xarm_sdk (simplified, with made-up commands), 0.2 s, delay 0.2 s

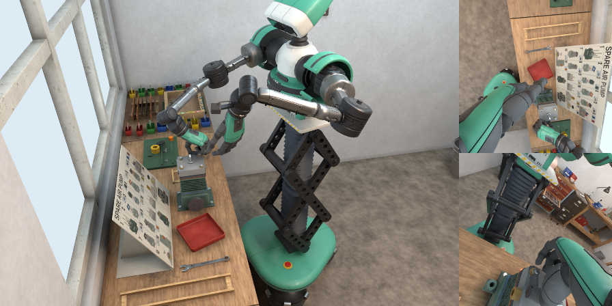R 465 38 193, -1 1 -100, -93 36 1, 9, tips 17 30 106, 18 64 108, 7 43 74, -10 40 66, -22 39 59. L 501 301 451, 32 -85 -42, 8 -41 91, 10, tips 69 -88 87, 29 -109 120, 5 -116 127, -18 -110 121, -41 -93 104. Base. Camera 838 1257 1057, -31 -77 -56, -91 40 -4
right.set_servo_cartesian([464.8, 38.4, 192.6, 179.4, 0.2, -110.9])
right.set_gripper_position(78)
right.move_thumb(17.3, 30.1, 106.0)
right.move_index(17.8, 64.5, 107.7)
right.move_middle(6.5, 43.3, 74.1)
right.move_ring(-10.0, 40.2, 65.7)
right.move_little(-21.7, 39.1, 59.4)
left.set_servo_cartesian([500.9, 300.9, 450.7, 114.6, -3.7, 19.1])
left.set_gripper_position(89)
left.move_thumb(68.9, -87.9, 86.9)
left.move_index(28.9, -109.4, 120.0)
left.move_middle(5.4, -116.3, 127.2)
left.move_ring(-18.3, -109.6, 121.4)
left.move_little(-41.5, -93.0, 104.4)
base.move(0.0, 0.0, 0.0)

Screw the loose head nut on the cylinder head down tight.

right.set_servo_cartesian([465.5, 38.8, 192.2, 179.6, 0.1, -112.4])
right.set_gripper_position(12)
right.move_thumb(17.3, 32.5, 106.2)
right.move_index(18.4, 57.3, 107.8)
right.move_middle(6.5, 43.4, 74.3)
right.move_ring(-10.0, 40.2, 65.8)
right.move_little(-21.6, 38.7, 59.8)
left.set_servo_cartesian([501.1, 301.7, 450.3, 114.6, -3.7, 19.1])
left.set_gripper_position(86)
left.move_thumb(68.3, -87.2, 86.9)
left.move_index(28.8, -109.6, 120.0)
left.move_middle(5.4, -116.5, 127.2)
left.move_ring(-18.3, -109.8, 121.3)
left.move_little(-41.3, -92.6, 104.5)
base.move(0.0, -0.1, 0.0)
